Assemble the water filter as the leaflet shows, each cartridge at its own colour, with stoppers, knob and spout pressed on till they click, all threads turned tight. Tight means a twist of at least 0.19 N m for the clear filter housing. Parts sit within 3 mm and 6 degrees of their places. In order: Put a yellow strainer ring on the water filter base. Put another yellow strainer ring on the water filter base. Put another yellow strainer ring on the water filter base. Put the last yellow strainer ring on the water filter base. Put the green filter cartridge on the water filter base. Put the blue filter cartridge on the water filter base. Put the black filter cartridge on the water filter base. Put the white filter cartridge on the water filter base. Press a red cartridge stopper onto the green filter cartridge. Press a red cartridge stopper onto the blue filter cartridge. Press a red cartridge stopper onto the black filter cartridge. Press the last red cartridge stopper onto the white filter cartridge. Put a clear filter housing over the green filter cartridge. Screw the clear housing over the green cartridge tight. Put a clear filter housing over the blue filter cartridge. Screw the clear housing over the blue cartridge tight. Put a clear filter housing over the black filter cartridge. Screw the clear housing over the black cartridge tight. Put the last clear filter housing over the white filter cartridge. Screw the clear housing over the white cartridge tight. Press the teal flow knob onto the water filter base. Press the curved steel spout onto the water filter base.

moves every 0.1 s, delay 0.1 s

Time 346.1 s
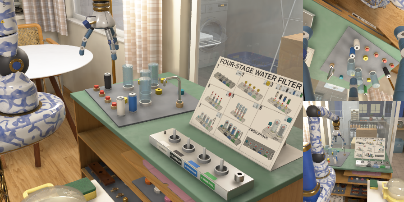C523 R457588569501600500447501585142t500418647i571541647m429541647e382505542

hold
B503499500
B510496501
B520492503
B529489504
B536486505
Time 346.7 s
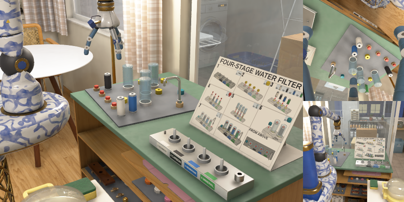C523 R463587571501600500447501585142t500418647i571541647m429541647e387505542

B540484505
B542483506
B542484506
B538486505
B531488504
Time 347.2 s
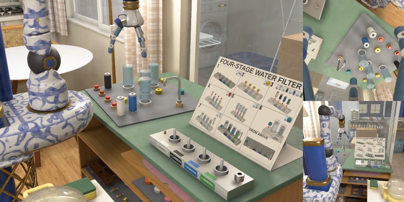C523 R485588577501600500445501584142t500418647i571541647m429541647e409505547

B523491503
B513495502
hold
hold
hold
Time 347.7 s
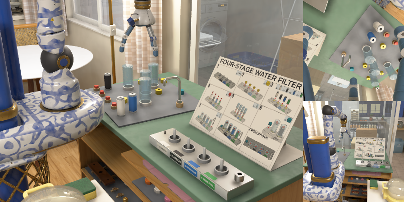C523 R492587579501600500444501583142t500418647i571541647m429541647e419505550

hold
hold
hold
R494507511500495500500t500505500i495497500m505497500
R488515523500489500500t500511500i491495500m509495500
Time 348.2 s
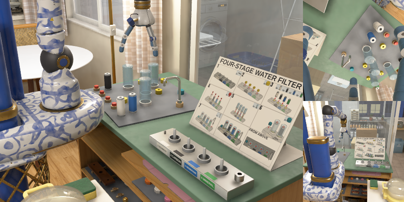C523 R492588580501600500444501583142t500418647i571541647m429541647e419505549

R484521532500484500500t500512500i490494500m510494500
R481524537500482500500t500510499i491495499m509495499
R480526539500481500500t500507500i491495500m509495500
R479526540501481500500t500505500i490495500m510495500
R479527541501481500500t500505500i490494500m510494500
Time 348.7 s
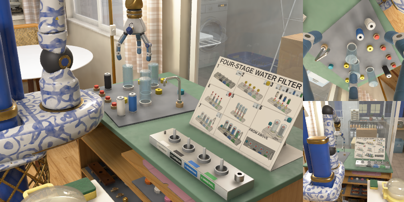C523 R483600598501600499421501562114t500434647i556532647m444532647e422505554

R479527541501480500500t500506500i490494500m510494500
R479527541501480501500t500507500i490494500m510494500
R479527540501480501500t500508500i490494500m510494500
R480529539501481500500t500509500i490494500m510494500
R481531538501481500500t500509500i490494500m510494500
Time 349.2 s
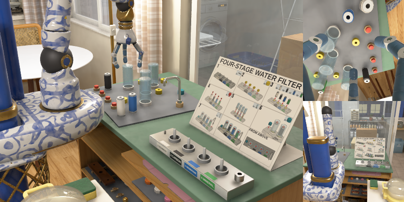C523 R472615620500600499404500530084t500444647i541524647m459524647e429507566

R484532533501481500500t500509500i490494500m510494500
R487533526501483500500t500509500i495497500m505497500
R492530517501487500500t500512500i496497500m504497500
R496525509501490500500t500512500i498499500m502499500
R498514503501494500500t500504499i492496498m508496498
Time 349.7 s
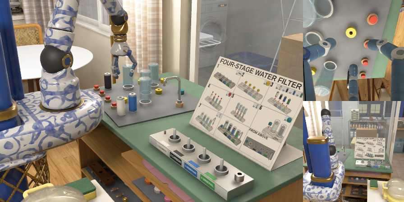C523 R466631634500600499400500500059t500459647i531518647m469518647e436513581

Rt500514496i479488492m521488492
R500500500t500503499i497499499m503498499
Rt500501501i506503502m494503502
hold
hold
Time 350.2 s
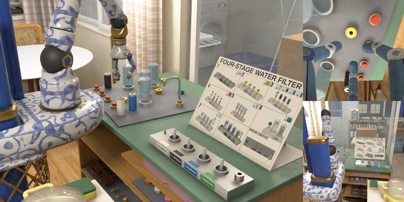C523 R465634635500600500400500497044t500467646i525515646m475514646e438514584

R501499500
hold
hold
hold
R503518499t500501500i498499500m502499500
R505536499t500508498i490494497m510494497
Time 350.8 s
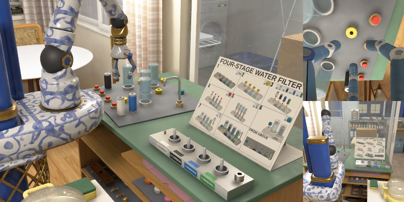C523 R466634635500600500400500497051t500466647i529517647m471517647e438514584

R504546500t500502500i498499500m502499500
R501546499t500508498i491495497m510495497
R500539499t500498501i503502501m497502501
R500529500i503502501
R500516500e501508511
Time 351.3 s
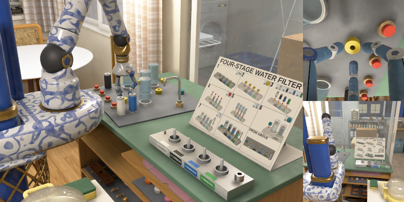C523 R467655635500600499400500497036t500473645i522512645m479513645e447524596

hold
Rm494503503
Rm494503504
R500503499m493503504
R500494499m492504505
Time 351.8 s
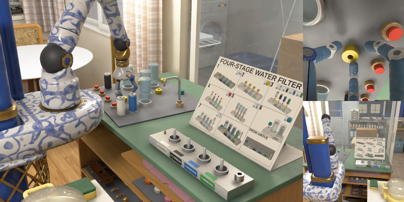C523 R467658635500600501400500497043t500469647i526515647m477514644e447526598

R500484500m491504505
R499479506m495502502
R498480511m501499499
R499488509m503498498
Rm503499498
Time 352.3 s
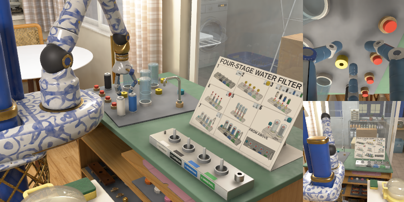C523 R467651637500600500400500497048t500469647i527515647m470517648e444522595

hold
R500500500m501500500
R500499502500501499500
R499492510500507499500
R498485519500513500500
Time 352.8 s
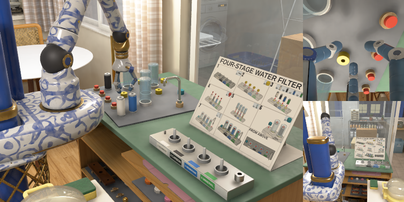C523 R467649639501600500400501499046t500469647i527515647m473516647e443522595

R498481524500517500500
R498481525500517500500
R498483522500515500500
R499486518500513500500
R499492511500508500500
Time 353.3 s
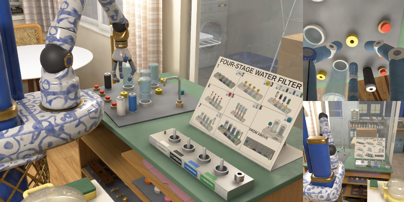C523 R466640650501600500404501527046t500469647i527515647m473516647e439522597

hold
hold
hold
R500499500
R500502500
R500514500501500501500
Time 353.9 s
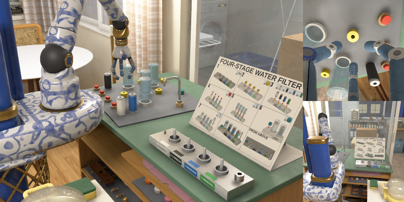C523 R466639652501600500405501531046t500469647i527515647m473516647e438522598

R501528500
R501536500
R500537500
R500531500
R500523500
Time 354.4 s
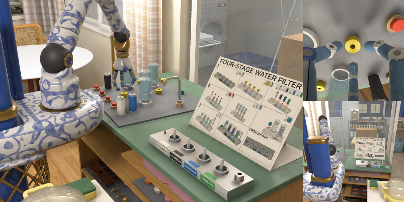C523 R466655652500600500405500531046t500469647i527515647m473516647e442529604

R500513499
hold
hold
hold
R500500500t500505500i496498500m505497500
R500501500
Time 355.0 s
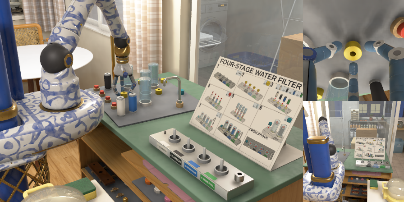C523 R466659652500600500405500531046t500469647i527515647m473516647e444532607

Rt500505500i496497500m505497500
Rt500505500i496497500m505497500
Rt500505500i496497500m505497500
Rt500505500i495498500m505497500
Rt500503500i495498500m505497500
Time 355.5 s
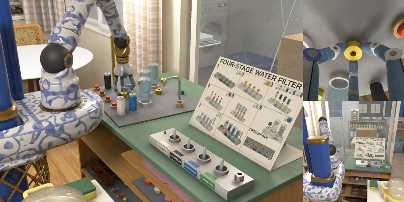C523 R466660652500600501405500531031t500477647i521512647m480512647e444532607

R500498500t500503499i495498498m505497498e496499501
R500486500500501500500t500508496i490494495m511494494
R500471500500503500500t500513494i484490491m517490490
R500458499500506500500t500513494
R501452497500507500500
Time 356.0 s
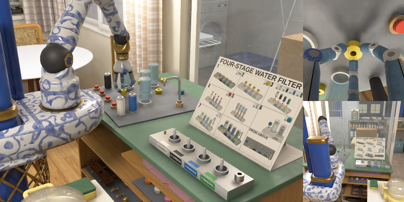C523 R466654652500600501406500533027t500478646i519511646m482511647e442529605

R504449491499508500500
R509450483499509500500
R515459471499509501500
R521470460500509501500
R525483454500509500500
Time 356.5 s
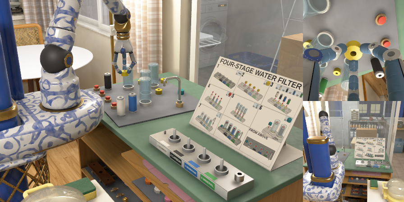C523 R469629645500600501412500547027t500478646i519511646m482510646e436516589

R526494451499509500500
R527500450499509501500
R527501449499509500500
R526501449499509500500
R526501450499509500500
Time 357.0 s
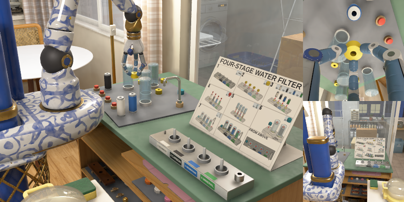C523 R481624622500600502420499560027t500478646i519511646m482510646e437511575

R527502450499509500500e504498489
R527502450499509500500e505499491
R527501450499509500500e507500491
R527502450499509500500t500513494i485490492m514490492
R527502450499509500500
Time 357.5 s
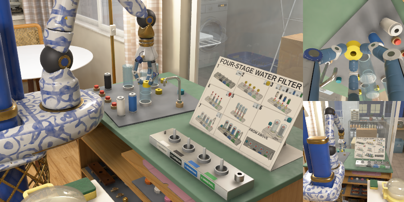C523 R496625592500600501432499573027t500478646i519511646m482510646e439510568

R527502450499509499500
R527501450500509499500
R526501451500509499500
R527502450499509500500
R527502450499509500500
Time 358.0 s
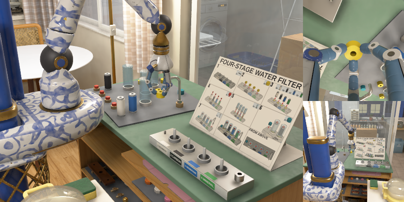C523 R510626565500600501445499584027t500478646i519511646m482510646e447512563

R527502450499509499500
R526501450499509499500
R526501450500509499500e526513491
R527502450500509499500e527516489
R527502450499509499500
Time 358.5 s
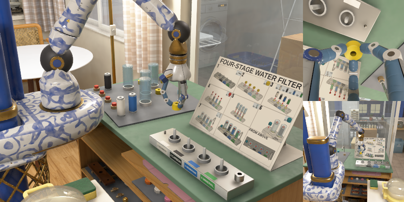C523 R524627538500600501460499591027t500478646i519511646m482510646e461517558

R527502450499509500500
R527501450500509500500
R527502450500509499500
R527502450499509499500
R527502450499509499500
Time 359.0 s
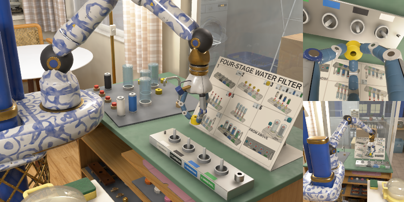C523 R538628511499600501475499597027t500478646i519511646m482510646e475529547

R527505450500509499500
R526509452500509499500i486489492e523538471
R522517459499509499500
R518523469499507499500
R511525482500505499500
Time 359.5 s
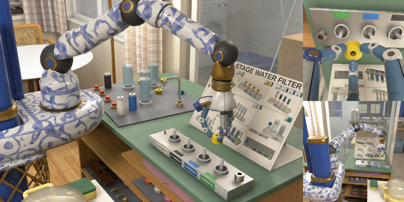C523 R550632485499600501491499600027t500478646i519510646m482510646e488548531

R505524493500503499500
R501515499
hold
hold
Rm513490493
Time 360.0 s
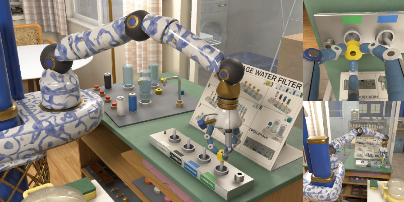C523 R553642480500600501496499600027t500478646i519510646m482510646e491556526

hold
R500502500499500500500
R499505499498500500500
R499509499
R499514499
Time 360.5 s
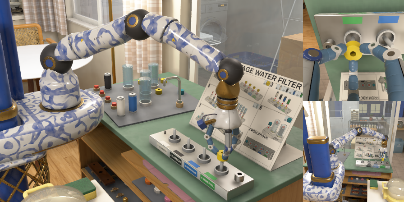C523 R553642480500600499496501600026t500478646i519510646m482510646e491556527

R499522499
R501524500i485492493m516492492
R500517500t500509497i490495496m511494495
R500513500
R500508500
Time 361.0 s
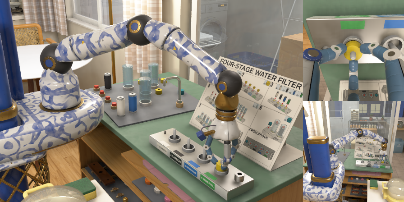C523 R553652480500600499496501600027t500478646i519511646m482510646e492560526

hold
Rt500510496i488494495
hold
Rt500508497i491495496m509495496
Rt500503499i497498499m503498499
Rt500499500i501500500m499500500
Rt500499500i501501500m499501500
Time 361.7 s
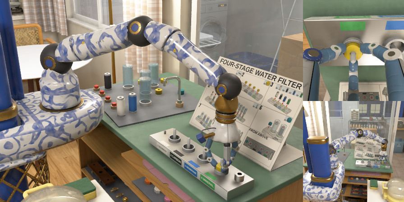C523 R553653480500600499496501600028t500477647i519511646m482510646e492561526

Rt500498500i502501500m498501500
Rt500498500i502501500m498501500
Rt500494500i505503500m494503500
Rt500494500i507504500m493504500
hold
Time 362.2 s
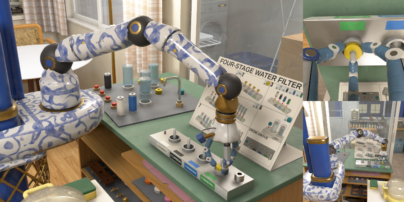C523 R553653480500600499496501600038t500472647i523513646m477513647e492561526

Ri503502500
hold
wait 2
R500497500
R500493501500501500500
R500483502500505500500
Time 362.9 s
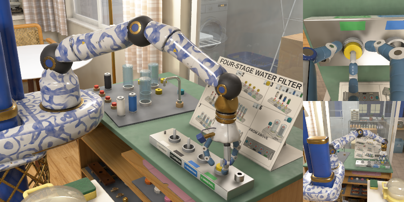C523 R553653480500600499496501600046t500469647i527515646m473515647e492560526

R499473504500509500500
R497463511500512501500
R494459519499514502500e493475522
R492464531499516502500e492472530
R489472542499517501500e489470536
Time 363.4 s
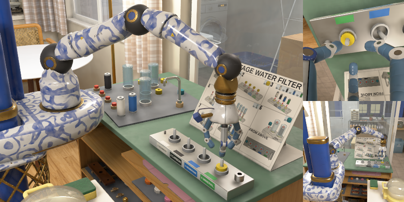C523 R552638484499600498513502599046t500469647i527515646m473515647e490551532

R487481548500518501500e487472539
R486488552500518502500
R486493553499517502500
R486496553499517502500
R486496554499518502500
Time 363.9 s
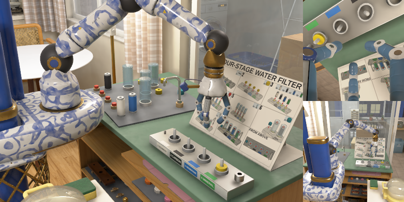C523 R546628509498600497544503590046t500469647i527515646m473515647e483537552

R486496553499518502500
R485496554499517502500
R486496553499517501500e483492533
R487496553499517501500e483494532
R486496553499517502500e483496529
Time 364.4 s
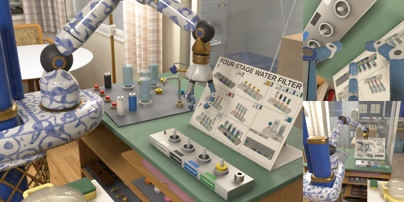C523 R539626535495600496568506573046t500469647i527515646m473515647e474530570

R486496552499517502500e482497527
R486496552499517501500e482498526
R486496553499517501500
R486496552499517501500
R486496552498517501500
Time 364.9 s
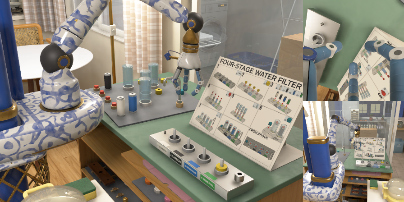C523 R532624566493600496589508545046t500469647i527515646m473515647e464528585

R486496552498517501500
R486496553498517501500
R486496552499518501500e485507523
R486496552499518501500e485509524
R486496552498517501500
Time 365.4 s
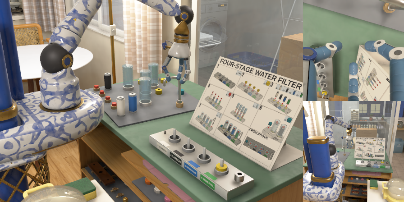C523 R525622594490599495598510515046t500469647i527515646m473515647e455530597

R487496552498517501500
R487496552498517500500
R486496552498517500500
R486496552498517500500
R486496552498517501500e494519519
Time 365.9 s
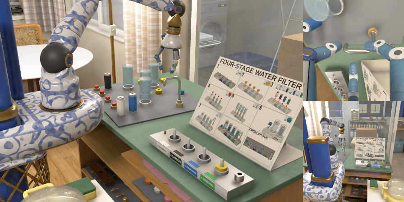C523 R518620622488599494598511483046t500469647i527515646m473515647e449536608

R486497552498517501500
R486499552498517500500
R487502550498517500500
R489507545498515500500
R491513537498513500500
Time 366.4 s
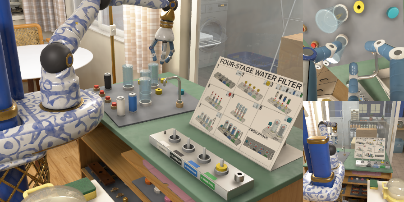C523 R511619650486599493588509453046t500469647i527515646m473515647e448547617

R495518525499511500500
R498520513500509500500
R500513505
hold
hold
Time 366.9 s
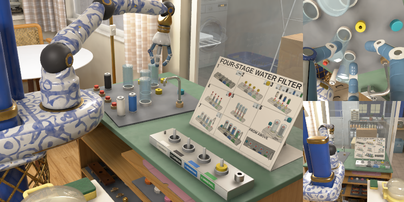C523 R508627662485599493578508438046t500469647i527515646m473515647e451556621

hold
R502515499
R504531499500500501500
R505543499e504522506
R504548499501500500500e502524508
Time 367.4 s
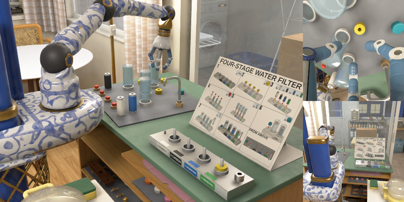C523 R509633662484598493578508438046t500469647i527515646m473515647e452559622

R501548499
R500544500
R500535500
R500525500
R500512499
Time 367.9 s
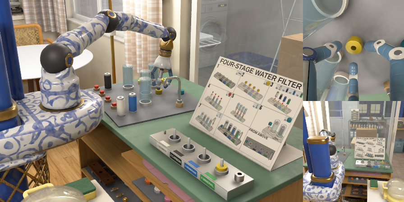C523 R510657662484598494578509438046t500469647i527515646m473515647e454571625

R500503500
hold
hold
R499501500t500503500i498499500m502499500
R498502501t500506500i496498500m504498500
R498502501m504498500
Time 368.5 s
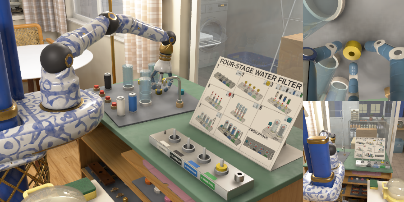C523 R509660662484599494578509438046t500469647i527515646m473515647e454572625

Rt500506500i496498500m504498500
Rt500506500i496498500m504498500
Rt500505500m504498500
Rt500506500i496498500m504498500
R500497500t500501500i499499500m500499500
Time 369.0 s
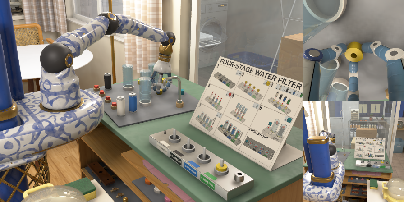C523 R509661662484599494578509438032t500478647i522512646m478513647e453572625

R500486500t500505498i494497498m506496498
R500472500t500510495i488493494m513492494
R500460500t500514493i484490492m518490491
R500453500
R500448499m516490491e497478494
